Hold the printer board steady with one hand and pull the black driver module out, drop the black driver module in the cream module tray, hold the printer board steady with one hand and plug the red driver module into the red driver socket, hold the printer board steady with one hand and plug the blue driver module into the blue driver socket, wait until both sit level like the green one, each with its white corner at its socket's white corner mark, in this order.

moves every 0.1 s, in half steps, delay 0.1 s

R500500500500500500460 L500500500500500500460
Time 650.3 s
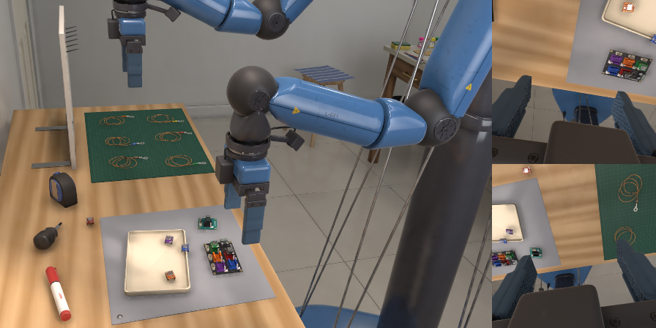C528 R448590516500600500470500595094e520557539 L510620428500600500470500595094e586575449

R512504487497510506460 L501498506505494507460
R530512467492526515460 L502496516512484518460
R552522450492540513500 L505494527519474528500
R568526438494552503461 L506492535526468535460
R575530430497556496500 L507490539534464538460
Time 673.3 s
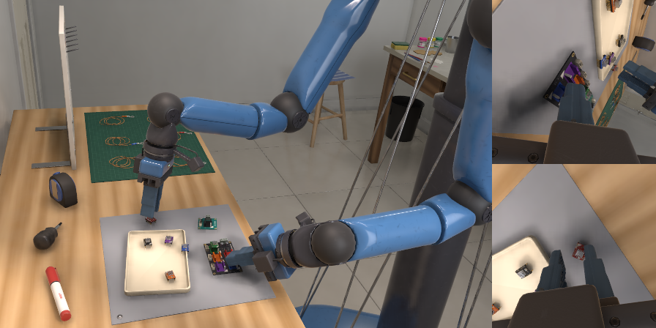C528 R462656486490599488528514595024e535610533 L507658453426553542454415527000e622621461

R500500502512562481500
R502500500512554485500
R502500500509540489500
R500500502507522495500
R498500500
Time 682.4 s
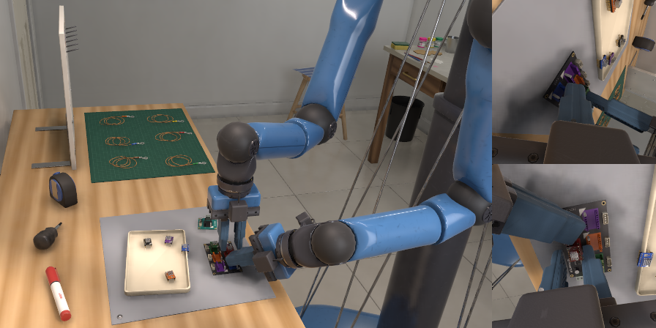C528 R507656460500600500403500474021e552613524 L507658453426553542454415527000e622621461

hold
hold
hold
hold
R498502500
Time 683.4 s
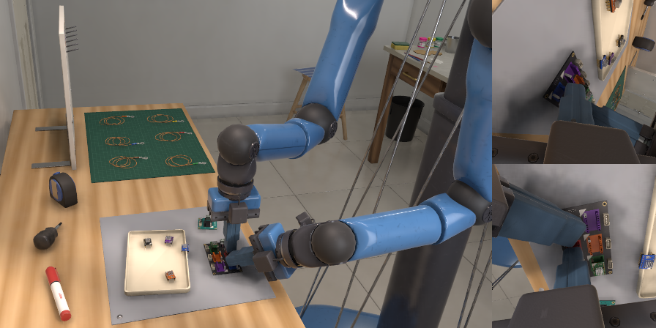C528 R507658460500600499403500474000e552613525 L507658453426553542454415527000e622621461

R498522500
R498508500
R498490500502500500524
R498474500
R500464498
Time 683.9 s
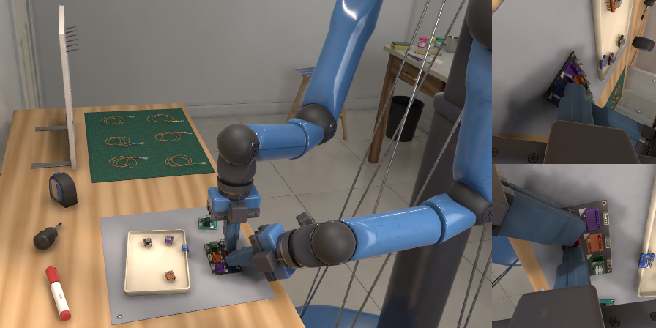C528 R507655460500600500403500474000e552613524 L507658453426553542454415527000e623621461

R500478500
hold
hold
hold
R498500498
hold
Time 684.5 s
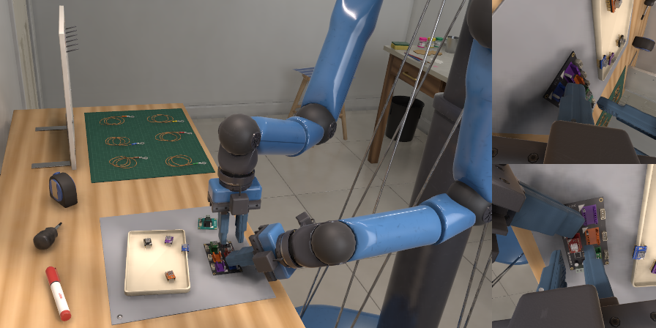C528 R507652460500600500403500474024e551613524 L507658453426553542454415527000e622621461

hold
hold
R478504501500504500500
R457508503500508502500
R445508503500510502500
R443508503500512504500
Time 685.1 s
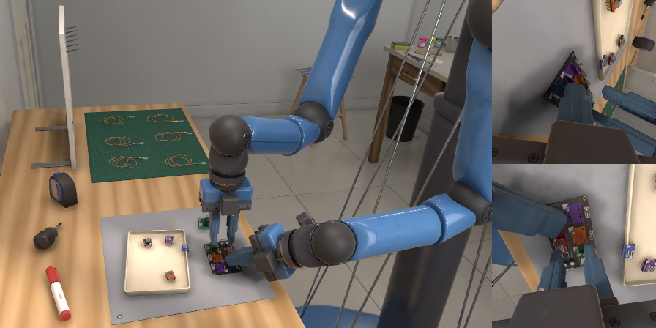C528 R499653461499600500402499479024e548611522 L507658453426553542454415527000e622621461

R441510503500512504500
R443510501500512504500
R447508502498510504500
R455506503498508504500
R474504501
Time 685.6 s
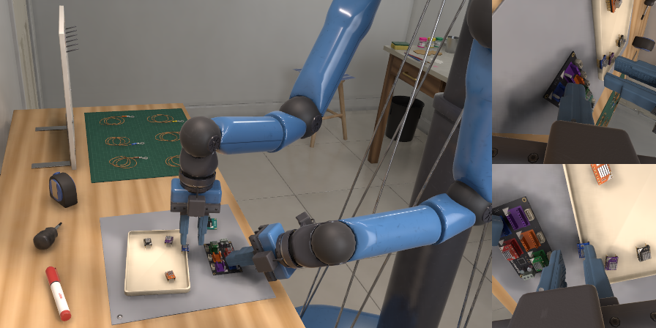C528 R486655461496600499401496488024e542608520 L507658453426553542454415527000e622621461

R490500499500502500500
hold
hold
R502510500
R502518502500500498500
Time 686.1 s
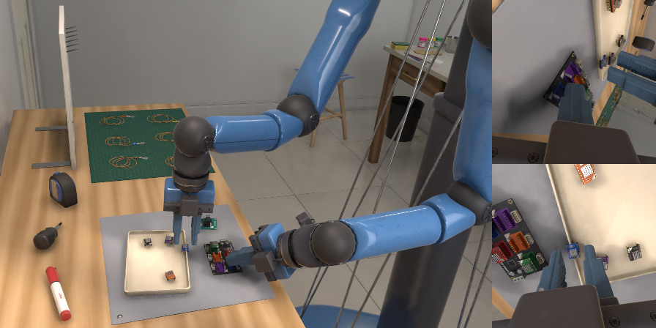C528 R484656461495600499401495490024e540607520 L507658453426553542454415527000e622621461

R500520502
R498518500
R498514500
R498510500
R498506498
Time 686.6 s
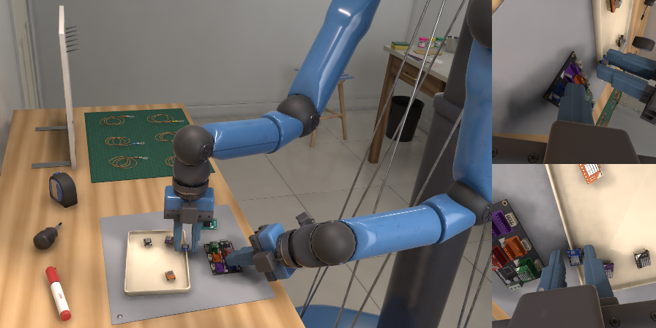C528 R484660462496600499401496490024e540607520 L507658453426553542454415527000e622621461

hold
hold
R500500500500500500493
hold
hold
R498500500
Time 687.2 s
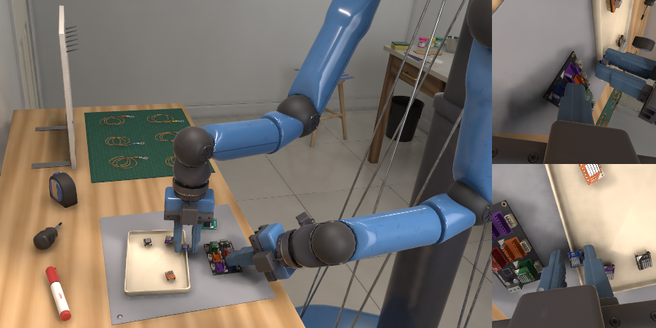C528 R484661462496600499401496490024e540607520 L507658453426553542454415527000e622621461

hold
hold
R498500500500500500483
hold
hold
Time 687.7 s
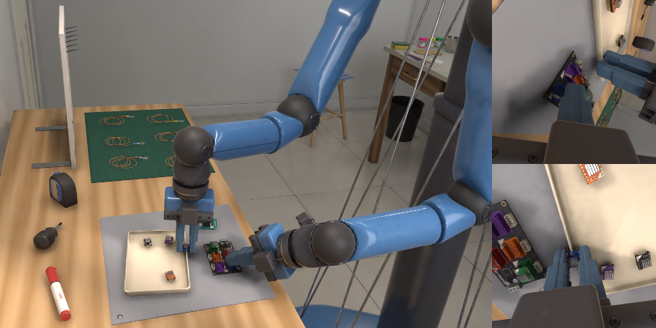C528 R484660462496600499401496490015e540607520 L507658453426553542454415527000e622621461

R500492498
R500484498
R500484500500500496500
R500490500501500492500
hold
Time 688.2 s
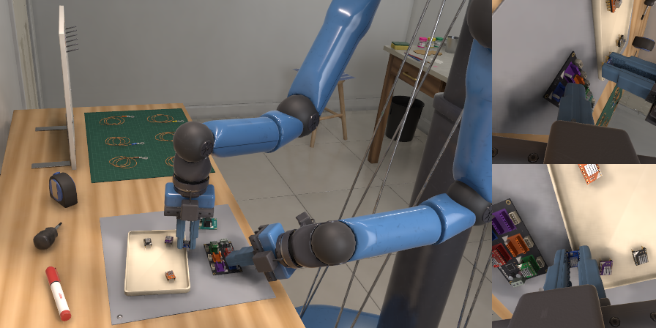C528 R484658462497600499401497490014e540607520 L507658453426553542454415527000e622621461

hold
R500502500500500498500
hold
R498496500 L502510502
R498480498 L502492500
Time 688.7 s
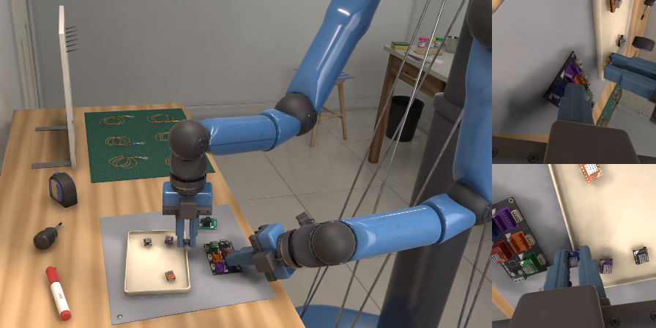C528 R484657462500600500401500490014e539606520 L507658453426553542454415527000e622621461

R500462498500504500500 L504472500496502498500
R508462497502526500500 L503460504477508507500
R517472494502552500500 L505464509455514519500
R521486492500568500500 L502478516441520525500
R521496494500572500500 L500492520432524526500
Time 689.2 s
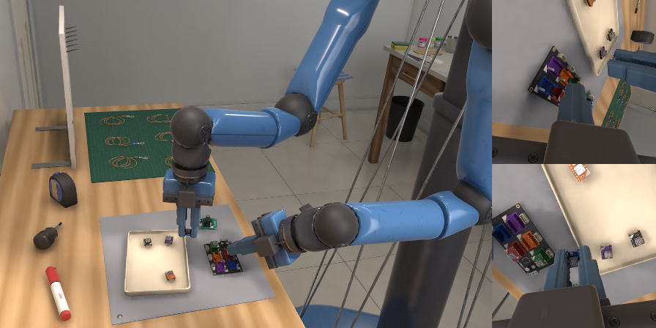C528 R486650461500600500401500510014e539605519 L507651454426556536461419544000e626620462

R521500492500572500500 L496498520429526524500
R521502492500572500500 L496500520427526521500
R521502492500572500500 L496500520425526519500
R521500492500572500500 L497500522425526517500
R521498492498572500500 L495498522426526515500
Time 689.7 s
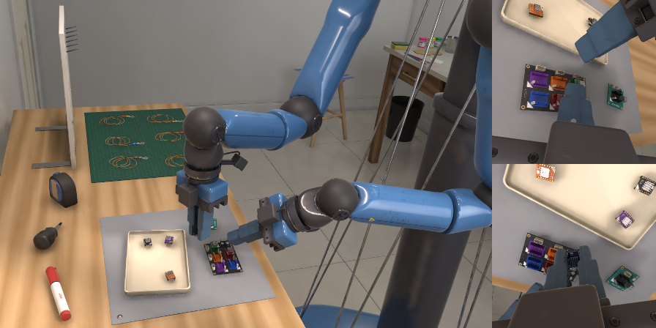C528 R492649459500600500435500576014e543607518 L506651460419557514495470595000e634618455

R521500492498574500500 L496498520426524511500
R519500492500574500500 L498498520424524509500
R519500492500572498500 L498498520423524507500
R521500492500572498500 L496498520423522503500
R521500494500574500500 L496496520423522501500
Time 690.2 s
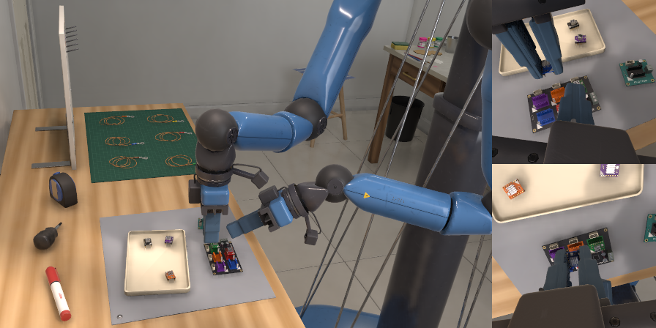C528 R497649457500600500492500600014e545608518 L506650465415553495516534593000e633619448

R521500494500574500500 L496496520424520499500
R521500492500572500500 L496500520428518499500
R521500490500572500500 L492516513448512498500
R521500492500572500500 L489532505472506499500
R521500492500572500500 L492532501488502499500
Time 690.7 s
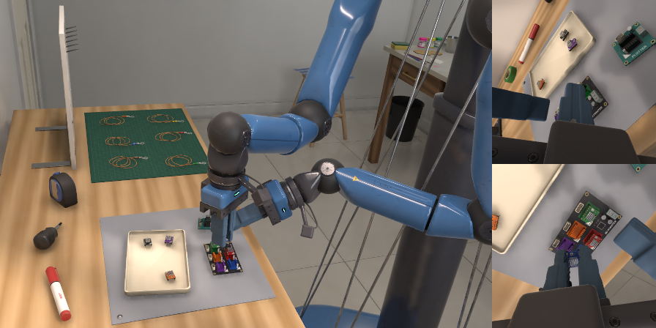C528 R503649455500600500563500577014e548609518 L504652470413544477530583547000e624620446

R521502492500572500500 L498528500
R519510494500566500500 L502522500
R517520494500556500500 L502518498
R511526495500534500500 L502512498
R502528498
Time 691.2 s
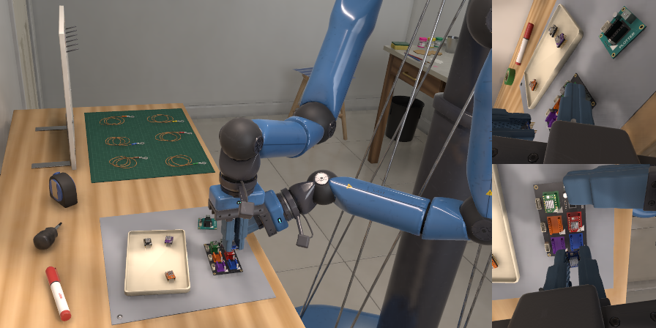C528 R508652453500600500595500532014e550610519 L503657470413543476530585544000e623621446

R496526500
R496520500
hold
R500502500
hold
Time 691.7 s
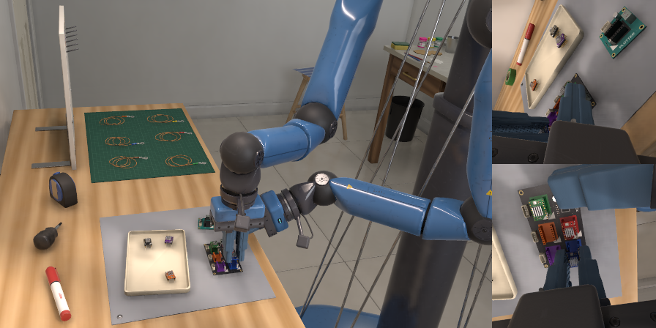C528 R509657453500600500596500527014e551610519 L503657470413542476529585544000e623621446

hold
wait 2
R498502500500502500500
R498504502
R498508502500502500500
R500510500
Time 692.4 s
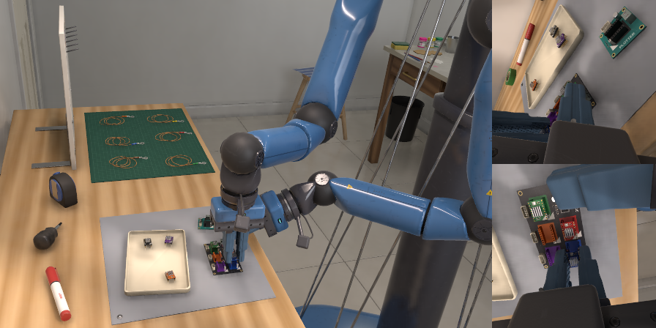C528 R509658453500600500597500526014e551611520 L503657470413542476529585544000e623621446

R500514500
R500518500
R500518500
hold
hold
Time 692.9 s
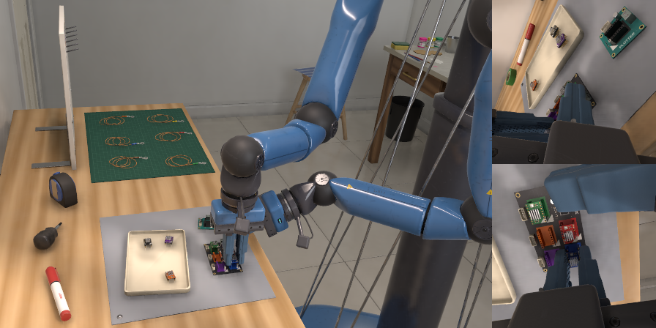C528 R509659453500600500597500526014e551611520 L503657470413542476529585543000e623621446

R498508500
R498504500500500498514
R498502500500500500507
hold
hold
R500498500
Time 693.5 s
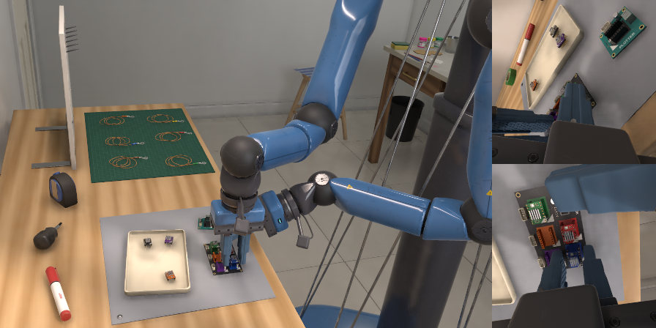C528 R509660453500600500597500526028e551611520 L503657470413542476529585544000e623621446

R500486500
R500476502
R500482500
R500494500
hold
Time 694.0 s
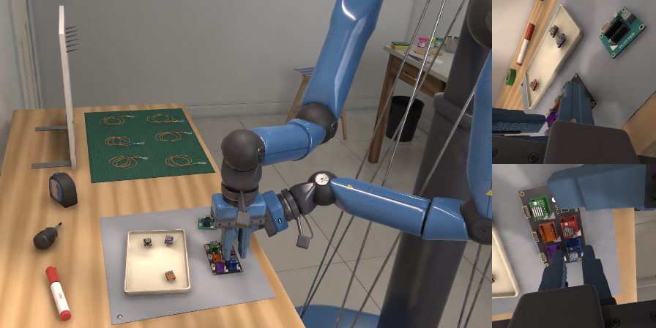C528 R509656453500600500597500526021e551611520 L503657470413542476529585543000e623621446

R498500500500500498479
hold
R498500500500500500500
hold
hold
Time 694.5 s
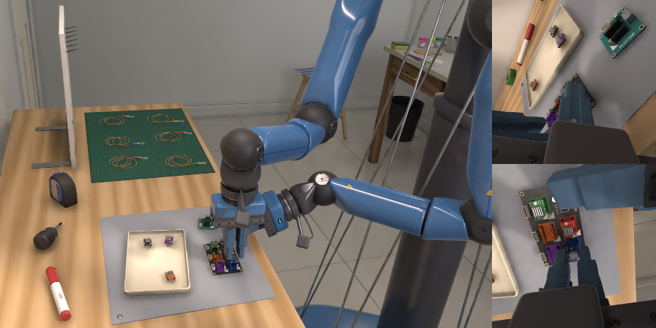C528 R509656453500600500597500526006e551610519 L503657470413542476529585543000e623621446

hold
R498502500
R498510500
R500520500
R500522500
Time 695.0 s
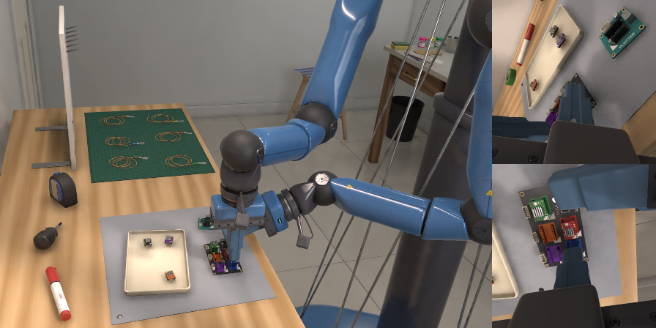C528 R509657453500600500597500526000e551610520 L503657470413542476529585543000e623621446

R500528500
R500528500
R500522500
R500508500
R500492500500500498524
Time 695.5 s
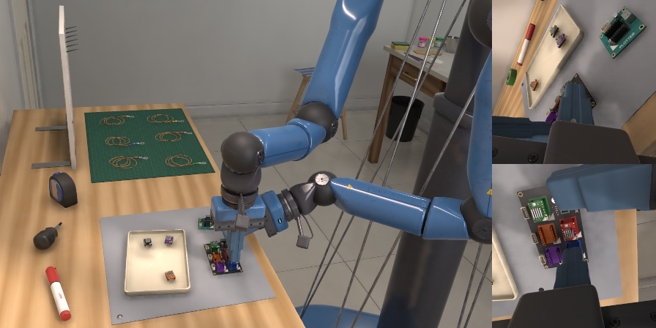C528 R509658453500600500597500526000e551610520 L503657470413542476529585543000e623621446

R500474500
R498464500
R500476500
hold
R498500500
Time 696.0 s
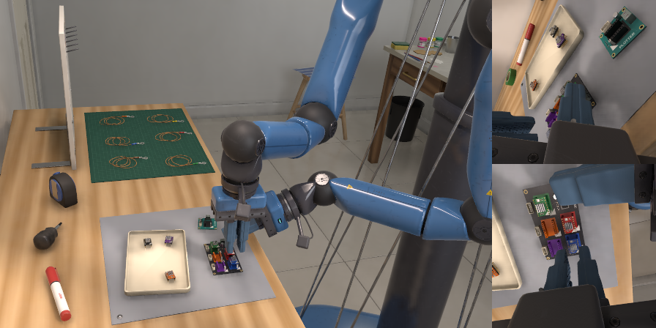C528 R509652453500600500597500526020e550610519 L503657470413542476529585543000e623621446

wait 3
R500500500500500500540
R498500500500500500540
R498500500500500500540
R498500500500500500540
R500500500500500500540
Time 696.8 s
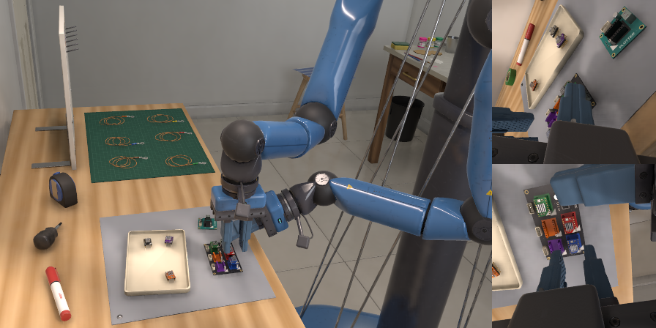C528 R509652453500600500597500526025e550610519 L503657470413542476529585543000e623621446

R500502500500500500540
R500502500500500500540
hold
hold
hold
